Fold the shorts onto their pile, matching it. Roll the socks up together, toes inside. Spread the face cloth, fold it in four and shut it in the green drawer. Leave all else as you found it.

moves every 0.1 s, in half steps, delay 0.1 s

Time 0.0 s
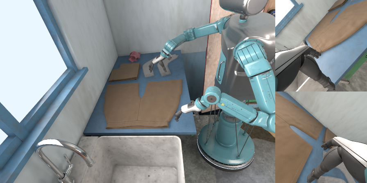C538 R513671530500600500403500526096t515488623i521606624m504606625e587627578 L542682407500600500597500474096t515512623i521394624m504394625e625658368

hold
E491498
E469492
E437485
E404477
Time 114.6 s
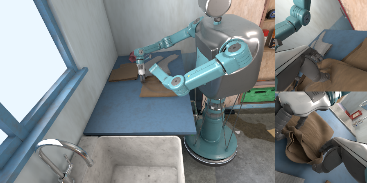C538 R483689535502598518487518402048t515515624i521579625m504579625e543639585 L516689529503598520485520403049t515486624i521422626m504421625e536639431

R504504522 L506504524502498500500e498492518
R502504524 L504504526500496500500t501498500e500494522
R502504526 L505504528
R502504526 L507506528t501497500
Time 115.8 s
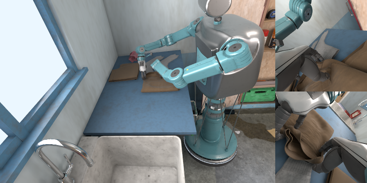C538 R485690550502599516486516402048t515515624i521578625m504579625e549638593 L519689544502598520488520403048t514484625i521422626m504421625e538637445

R499468514494506501500 L509478507502494500500
R499456510494508503500 L509464505502494500500
R503450510494506501500 L506454503500494500500
R501448508494506501500 L506452499500494500500t499501500e483468488
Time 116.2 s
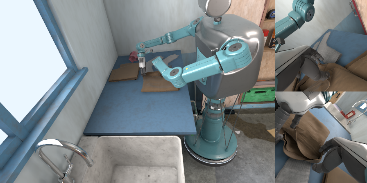C538 R485683553502599512481512403048t515515624i521578625m504578625e551635597 L521684546502598521492521402046t517482625i521422626m504421625e536635445

R501452506494506501500i500501500 L506456499500494500500t499502500
R500470502 L504474500
Lt499502500
R500500500
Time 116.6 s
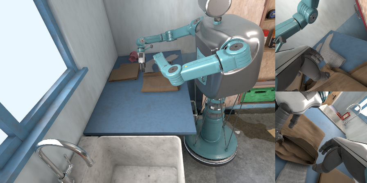C538 R486675554502600509478509403048t515515624i521578625m504578625e552632600 L522676546501598521496521402047t516484625i521422626m504421625e533629443

hold
hold
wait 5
R500498504498504500500 L495498488t500503500i500498500m500498500
R503494510498508500500 L492498477498500500500t500508500i500492500m500492500
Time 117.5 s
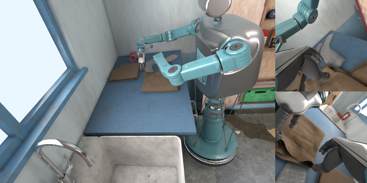C538 R486675554502600509478509403048t515515624i521578625m504578625e552632600 L522676545501598521495521402048t515485625i521422626m504421625e533629442

R505492514498508502500 L491500469496502500500t500513500i500487500m500487500
R505490514498508502500 L491500469t500517500i500483500m500483500
R505492514498510500500 L489500469496502500500t500518499i500484500m500482500
R505492512498510500500 L489502467496502500500t500516498i500488499m500485500
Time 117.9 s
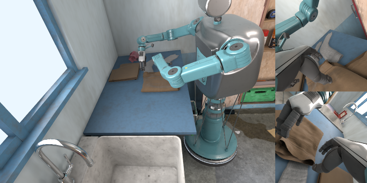C538 R486673556502600507472507404048t515515624i521578625m504578625e555631602 L520676539501598519494519402078t515500625i521406626m504406625e532629437

R505492514498512500500 L489502467496504500500i500491498
R505490514498512500500 L489502467496502498500
R507490515498512502500 L489502467494502499500
R507492515498512502500 L489502467494502501500m500499500
